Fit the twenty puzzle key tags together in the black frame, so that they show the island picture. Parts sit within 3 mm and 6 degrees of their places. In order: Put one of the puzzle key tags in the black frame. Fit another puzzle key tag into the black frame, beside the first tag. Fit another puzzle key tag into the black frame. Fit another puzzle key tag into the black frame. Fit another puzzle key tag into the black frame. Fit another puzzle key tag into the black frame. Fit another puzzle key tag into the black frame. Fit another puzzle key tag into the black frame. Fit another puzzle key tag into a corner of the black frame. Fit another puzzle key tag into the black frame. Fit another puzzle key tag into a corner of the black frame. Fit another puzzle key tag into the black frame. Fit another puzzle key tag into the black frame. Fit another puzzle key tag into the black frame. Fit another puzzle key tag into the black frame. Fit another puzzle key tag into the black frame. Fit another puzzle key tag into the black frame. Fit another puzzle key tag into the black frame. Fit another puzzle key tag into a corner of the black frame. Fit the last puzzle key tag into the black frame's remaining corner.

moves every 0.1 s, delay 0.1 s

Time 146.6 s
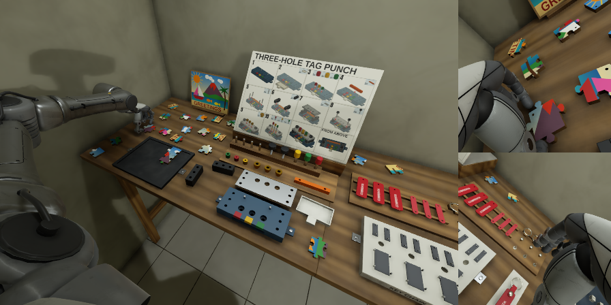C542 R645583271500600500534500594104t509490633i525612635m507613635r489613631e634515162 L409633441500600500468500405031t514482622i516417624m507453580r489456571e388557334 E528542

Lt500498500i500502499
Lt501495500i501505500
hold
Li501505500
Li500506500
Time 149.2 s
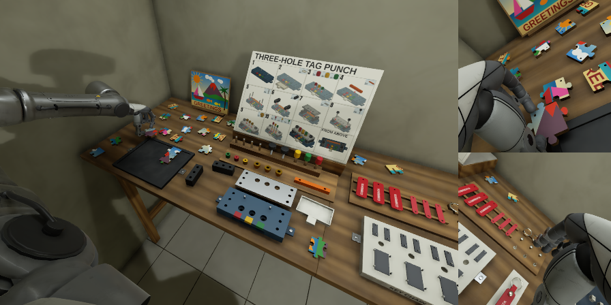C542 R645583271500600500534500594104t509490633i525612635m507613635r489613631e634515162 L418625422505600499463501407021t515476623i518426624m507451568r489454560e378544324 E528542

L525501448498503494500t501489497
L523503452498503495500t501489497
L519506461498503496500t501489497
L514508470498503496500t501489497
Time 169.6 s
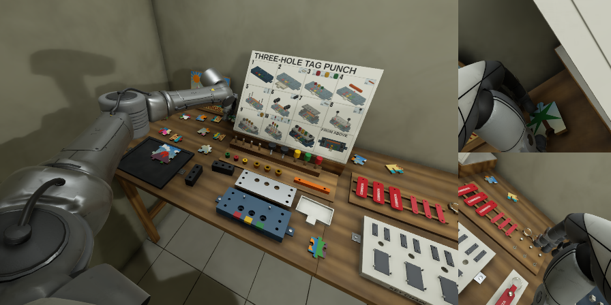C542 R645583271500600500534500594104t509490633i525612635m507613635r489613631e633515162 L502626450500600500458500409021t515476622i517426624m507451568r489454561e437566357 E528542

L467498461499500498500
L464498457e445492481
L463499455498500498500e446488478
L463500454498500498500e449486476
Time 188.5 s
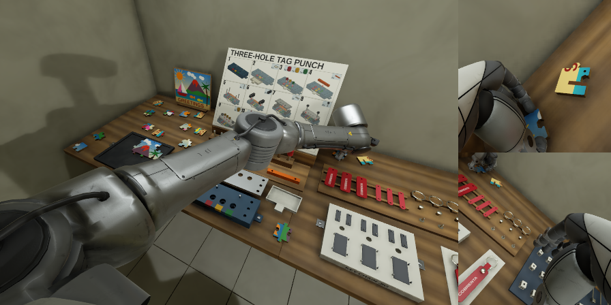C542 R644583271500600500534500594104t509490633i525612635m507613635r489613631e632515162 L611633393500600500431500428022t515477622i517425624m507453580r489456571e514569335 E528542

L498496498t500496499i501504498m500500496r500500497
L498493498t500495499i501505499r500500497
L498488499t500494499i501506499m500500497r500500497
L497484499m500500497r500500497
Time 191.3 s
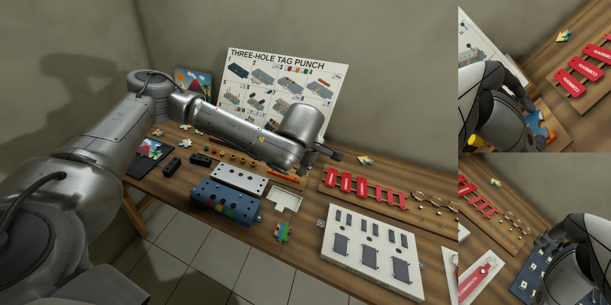C542 R645583271500600500534500594104t509490633i525612635m507613635r489613631e633515162 L559610354503600500438502422021t515476623i518426624m507451568r489453561e452555360 E528542

L445500521499498501500e445490492
L446500522499498500500e446488489
L446500522499498500500
L446500523500498500500
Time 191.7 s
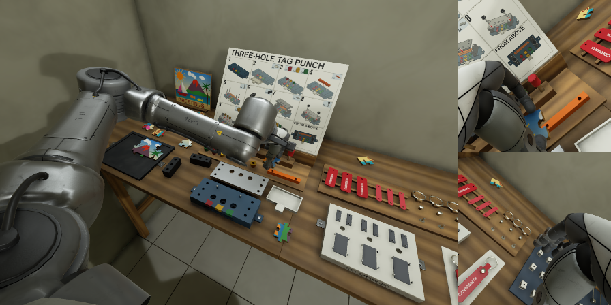C542 R645583271500600500534500594104t509490633i525612635m507613635r489613631e633515162 L534610363503600499441501420021t515476623i518426624m507451568r489453561e428552356 E528542

L447500523500498500500
L447499524499497500500
L447499523e457482475
L447499523500498500500e462481474
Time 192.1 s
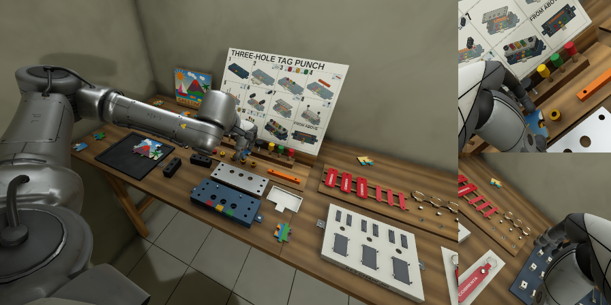C542 R645583271500600500534500594104t509490633i525612635m507613635r489613631e633515162 L512610373503600498443500418021t515476623i518426624m507451568r489453561e407548348 E528542

L447499523500497500500
L448499523
L448500523500498500500
L448499523500498500500
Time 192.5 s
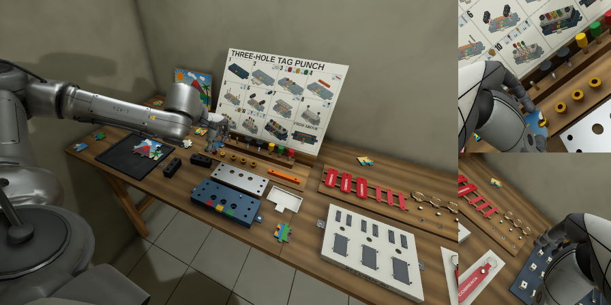C542 R645583271500600500534500594104t509490633i525612635m507613635r489613631e633515162 L490611383503600498446500416021t515476623i518426624m507451568r489453561e391540336 E528542

L448499522500498499500
L447499523500497499500
L447499523
L448499523500498500500
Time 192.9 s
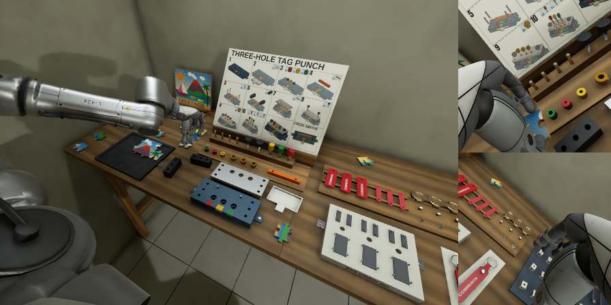C542 R645583271500600500534500594104t509490633i525612635m507613635r489613631e633515163 L469611393505600498448500414021t515476623i518426624m507451568r489453561e381534325 E528542

L448499523500498500500
L448499522500497500500
L448499522500497500500
L447499522500497500500
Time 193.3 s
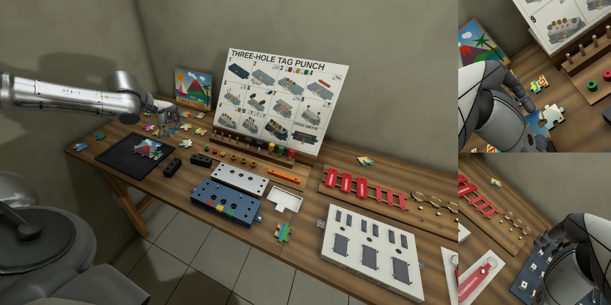C542 R645583271500600500534500594104t509490633i525612635m507613635r489613631e634515163 L447611403505600497451500413021t515476623i518426624m507451568r489453561e377530319 E528542

L447499521501497500500
L447499520501497500500
L449501518500496500500
L457510512500495500500
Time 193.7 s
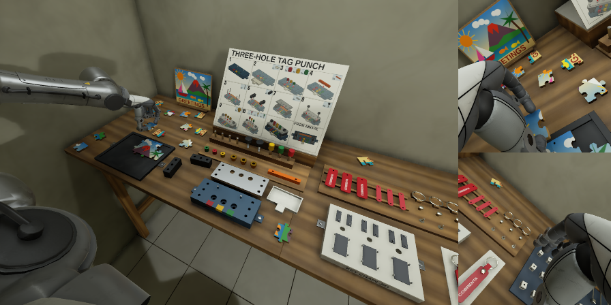C542 R645583271500600500534500594104t509490633i525612635m507613635r489613631e634515163 L425611412506600498455501411021t515476623i518426624m507451568r489453561e376528316 E528542

L468521506500495500500
L481528502500497500500
L492530500e505510510
L498528499500499500500e506509511
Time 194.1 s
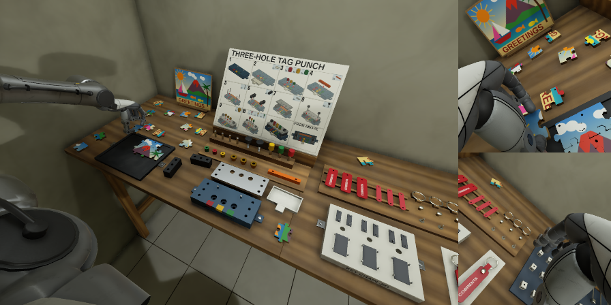C542 R645583271500600500534500594104t509490633i525612635m507613635r489613631e634515163 L411618416508600498460501408021t515476623i518426624m507451568r489453561e376531318 E528542

L501523499
L500513498
L500504498
hold
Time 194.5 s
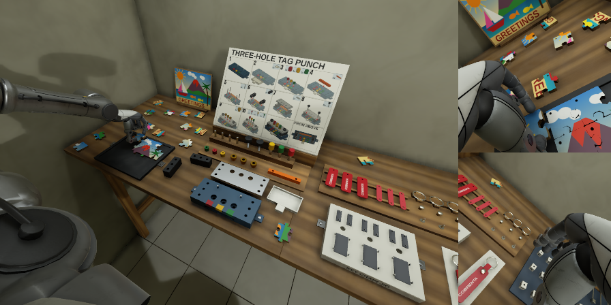C542 R645583271500600500534500594104t509490633i525612635m507613635r489613631e633515162 L411628416508600497461501408021t515476623i518426624m507451568r489453561e378533321 E528542

hold
hold
hold
L501499499
L502499499
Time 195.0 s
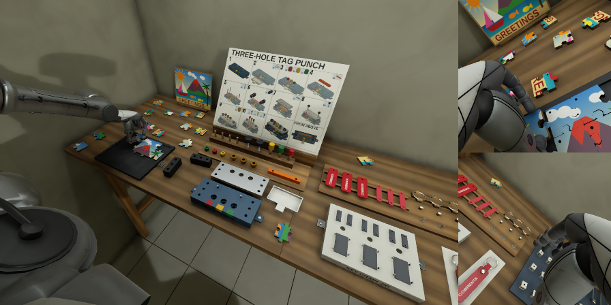C542 R645583271500600500534500594104t509490633i525612635m507613635r489613631e634515162 L411628416507600498461501408021t515476623i518426624m507451568r489453561e378533321 E528542

hold
hold
hold
L500500499500501500500
hold
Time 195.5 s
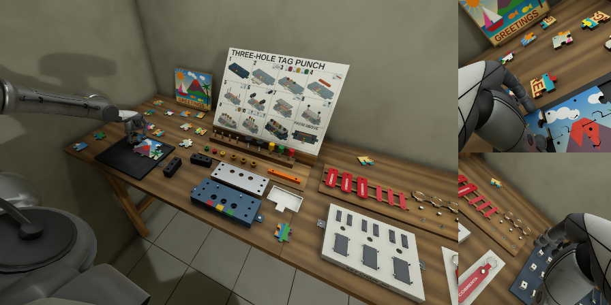C542 R645583271500600500534500594104t509490633i525612635m507613635r489613631e634515162 L411628416508600498461501408021t515476623i518426624m507451568r489453561e378533321 E528542

L500501499500501499500
L500501499
L500501499
L500500500
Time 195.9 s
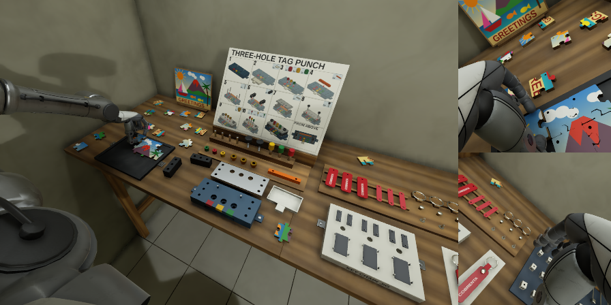C542 R645583271500600500534500594104t509490633i525612635m507613635r489613631e634515162 L411629416508600497459501409021t515476623i518426624m507451568r489453561e378534321 E528542

L500501500
L500501499
hold
hold
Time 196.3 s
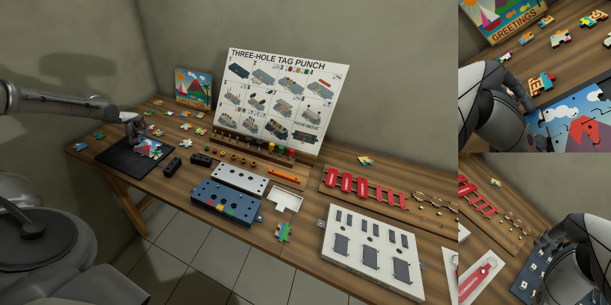C542 R645583271500600500534500594104t509490633i525612635m507613635r489613631e634515162 L411630416508600497459501409021t515476623i518426624m507451568r489453561e379534322 E528542

hold
L500500499
Lt502492498i501508497
L500500499t500497499i500503499
Lt500501500i500499500
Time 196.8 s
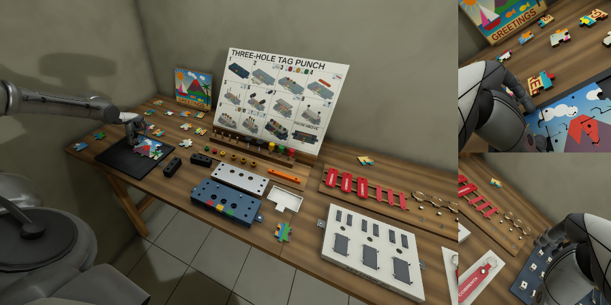C542 R645583271500600500534500594104t509490633i525612635m507613635r489613631e634515162 L411630416508600497459501409021t515476623i518426624m507451568r489453561e379535322 E528542

hold
L500499499t500501500i500498500
Lt499503500i499496500m500501503r500501503
Li499496500m500502507r500502506
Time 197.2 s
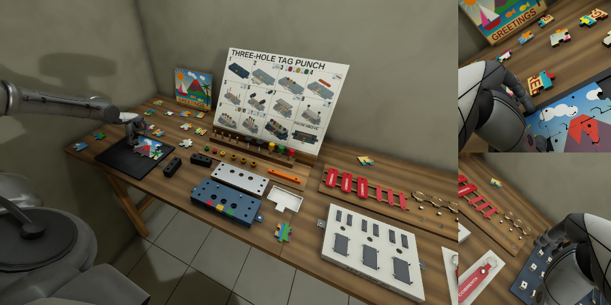C542 R645583271500600500534500594104t509490633i525612635m507613635r489613631e634515162 L411630416508600497459501409023t515477623i517424624m507451568r489453561e379535322 E528542

Lt500501500m500502508r500503507
Lm500501507r500501506
L500496499m500500505r500501504
L500491499t500501500i500499500r500500503
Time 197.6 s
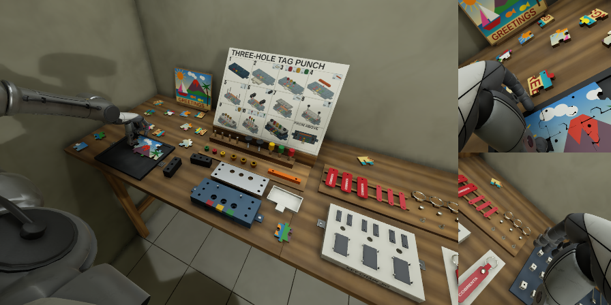C542 R645583271500600500534500594104t509490633i525612635m507613635r489613631e634515162 L411630416508600497459501409025t515478623i517421624m507453577r489456568e379535322 E528542

L500485499t500503500i500496500
L500481499
L500482499
L501486498t500501500
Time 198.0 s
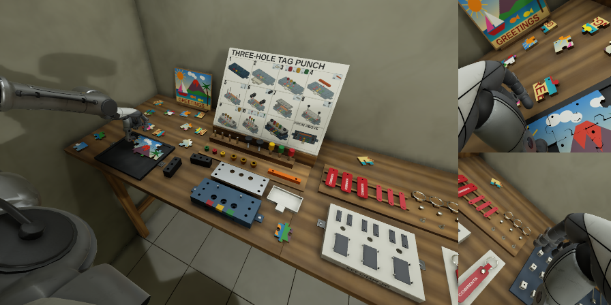C542 R645583271500600500534500594104t509490633i525612635m507613635r489613631e634515162 L411624416508600498460501409029t515481622i517417624m507453580r489456571e378533320 E528542

L500492499
hold
hold
hold
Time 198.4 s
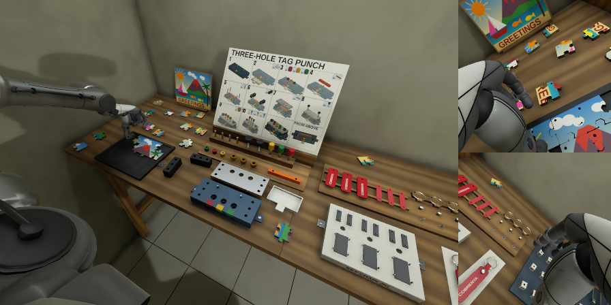C542 R645583271500600500534500594104t509490633i525612635m507613635r489613631e634515162 L411622416508600497460501409030t514481622i517417624m507453580r489456571e377531319 E528542

L510500500500510501500
L521500501500521502500
L530500502501529502500
L533501502501533501500
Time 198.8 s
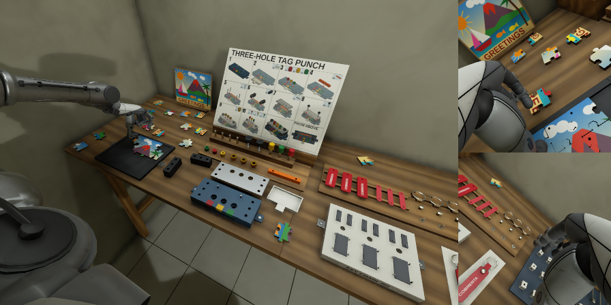C542 R645583271500600500534500594104t509490633i525612635m507613635r489613631e634515163 L417622417506600496443500418030t514481622i517417624m507453580r489456571e379533322 E528542

L535501502501535501500
L536500502501536501500
L535500502501536501500e527521529
L534500502502535501500
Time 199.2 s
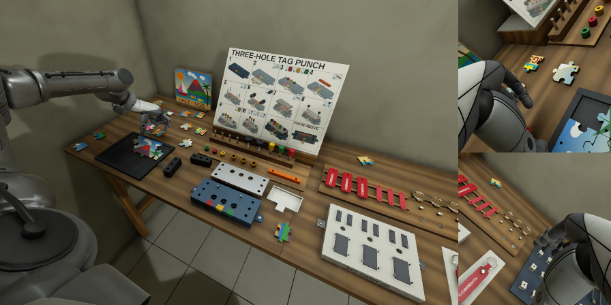C542 R645583271500600500534500594104t509490633i525612635m507613635r489613631e634515162 L431623418502600496410500456030t514481622i517417624m507453580r489456571e386541331 E528542

L535500502502535500500
L534501502501535500500
L533501502501534500500
L531501502502532501500
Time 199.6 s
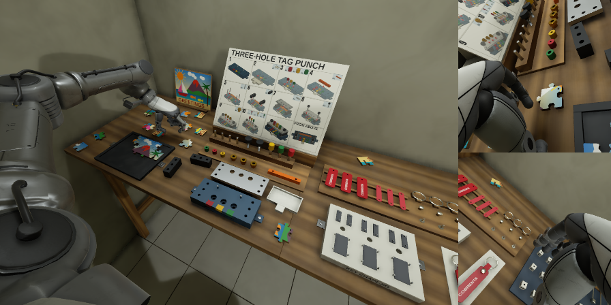C542 R645583271500600500534500594104t509490633i525612635m507613635r489613631e633515162 L445624419501600498400501506030t514481622i517417624m507453580r489456571e399550342 E528542

L526500501502526500500e540509521
L518500500501519500500
L509499499500510500500
L503499499500503501500
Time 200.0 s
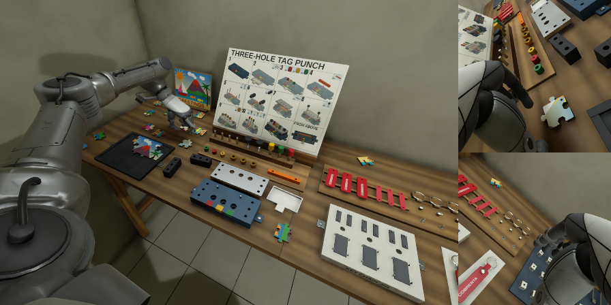C542 R645583271500600500534500594104t509490633i525612635m507613635r489613631e633515162 L455624420501600500408501539030t514481622i517417624m507453580r489456571e413555351 E528542

hold
hold
hold
hold
L505508490500501500500
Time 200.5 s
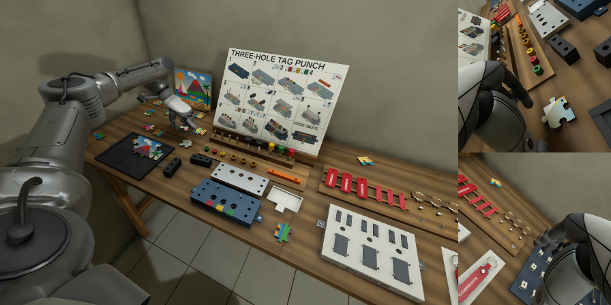C542 R645583271500600500534500594104t509490633i525612635m507613635r489613631e633515162 L455624420500600500408500540030t514481622i517417624m507453580r489456571e415555352 E528542

L509516483
L508519485500501500500
L504516491
L502511496500501499500
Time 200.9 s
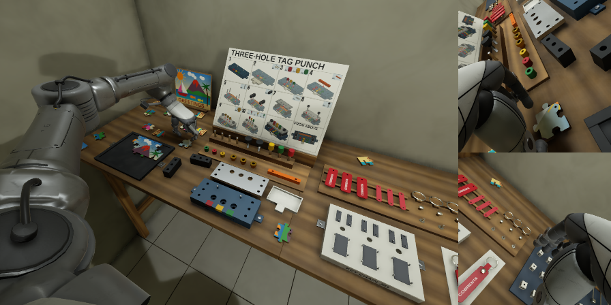C542 R645583271500600500534500594104t509490633i525612635m507613635r489613631e633515162 L458630416499600500409500541030t514481622i517417624m507453580r489456571e412557350 E528542

L500506499
L499502499
hold
hold
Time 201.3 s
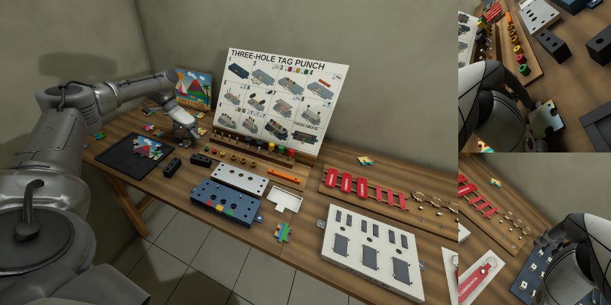C542 R645583271500600500534500594104t509490633i525612635m507613635r489613631e633515162 L458634415500600500409500542030t514481622i517417624m507453580r489456571e412559350 E528542

L500499499t500499500i500501500
Lt501495500i500505500
hold
hold
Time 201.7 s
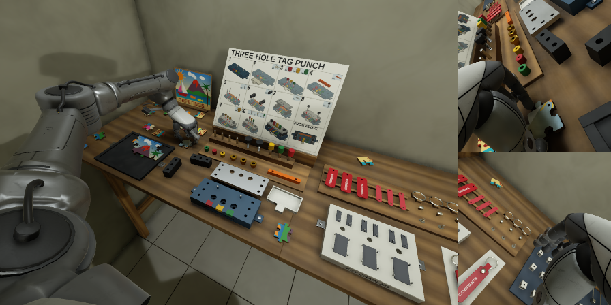C542 R645583271500600500534500594104t509490633i525612635m507613635r489613631e633515162 L458634415500600500409500542026t515479622i517420624m507453580r489456571e412559350 E528542

Lt500499500i501504500
Li501506500
Lt501497500i501506500
Lt500499499i500501499
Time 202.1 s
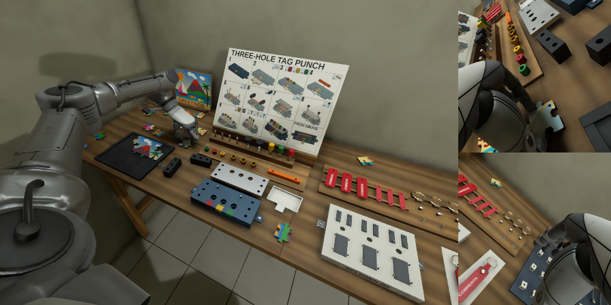C542 R645583271500600500534500594104t509490633i525612635m507613635r489613631e633515162 L458633415500600500409500542022t515477623i517425624m507453580r489456571e412559350 E528542

Lt500495499i500503498m500500499r500500499
Lt500495499i500504498m500500497r500500497
Lt500495499m500500496
L500497499t500494499i501505499r500500497
